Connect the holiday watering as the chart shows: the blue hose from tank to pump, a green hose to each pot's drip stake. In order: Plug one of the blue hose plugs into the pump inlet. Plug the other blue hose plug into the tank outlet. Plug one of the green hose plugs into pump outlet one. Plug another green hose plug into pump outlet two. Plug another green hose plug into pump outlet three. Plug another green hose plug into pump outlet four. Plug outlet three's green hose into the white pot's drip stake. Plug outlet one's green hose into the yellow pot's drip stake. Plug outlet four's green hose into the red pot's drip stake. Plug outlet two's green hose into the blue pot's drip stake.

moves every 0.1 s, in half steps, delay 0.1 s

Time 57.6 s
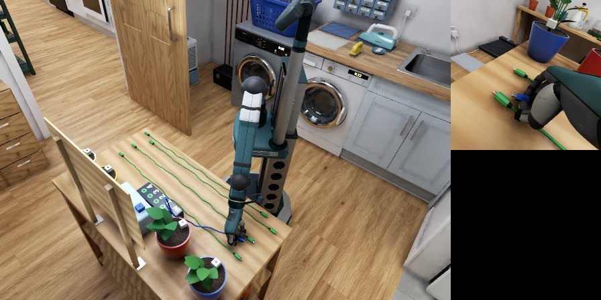C544 R525762398530593478440500420004t518532607i518559608m506543574e535653498

R498500499498502499500m500500497
R498496499495506495500t501509496m500500497
R499490498492512491500m500500497
R499492498489516488500m500500497
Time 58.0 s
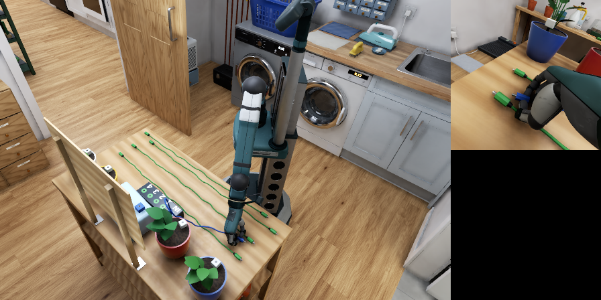C544 R525762398531592476439500421002t518533606i519557608m506543570e535653498

R498498499487518486500
R498502499487516486500i501491495m500500497
R499502498489514488500
R500506500490510491500m500500497
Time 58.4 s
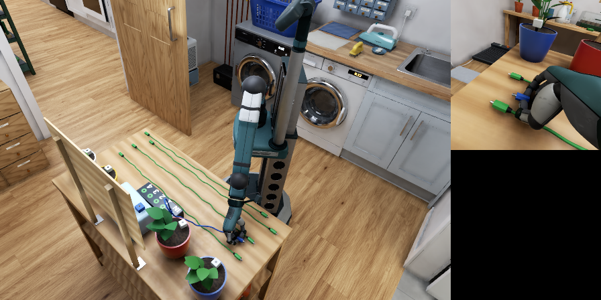C544 R525761397536586465430500429002t518533607i519557608m506543567e534653498

R500510500491508493500
hold
Rm500501499
hold
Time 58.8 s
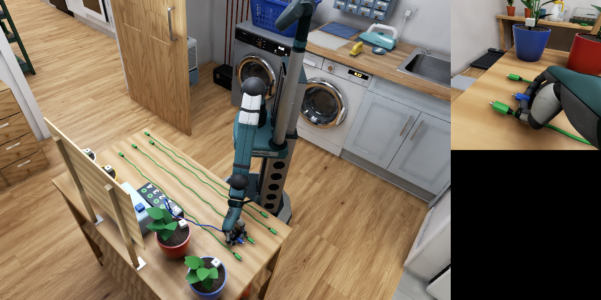C544 R525762397539582458426500433002t518533606i518557608m506543564e534654497

hold
hold
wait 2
R495474503499496504500
R488444507499492512500
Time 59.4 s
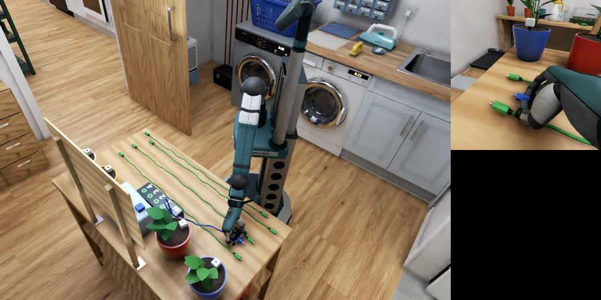C544 R525762397539582458426500433003t518533606i518557608m506544563e534654497

R469426512500488521500
R452424513500484529500
R442432514501482534500
R440440514502482536500
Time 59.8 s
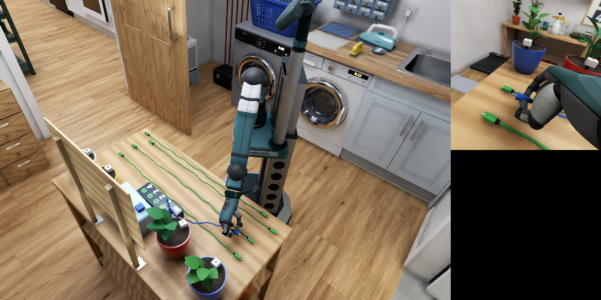C544 R519748399530587460433489427003t519533606i518557608m506544563e534646505

R437444515502484536500
R439446516502484536500
R439448516502484536500
R438448513504486537500
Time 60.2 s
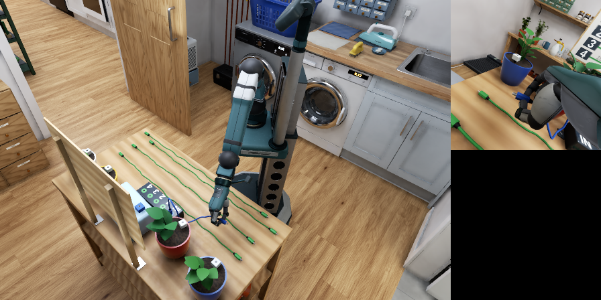C544 R505736402511593464447474419003t519533606i518557608m506544563e532641513

R438450513505486535500
R437452515507486535500
R437454515506486537500
R436458513506488537500
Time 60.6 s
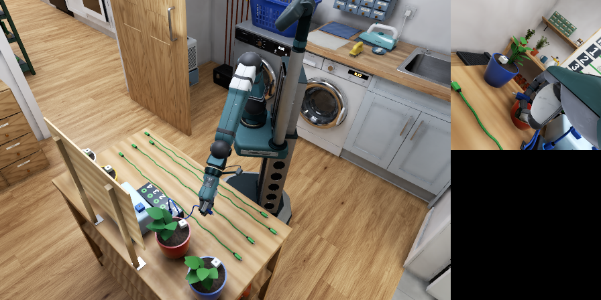C544 R491725405489594467464466413003t519533606i518557608m506544563e530638518

R436464513508488536500
R434466514508488536500
R434470514508488538500
R432476514510490538500
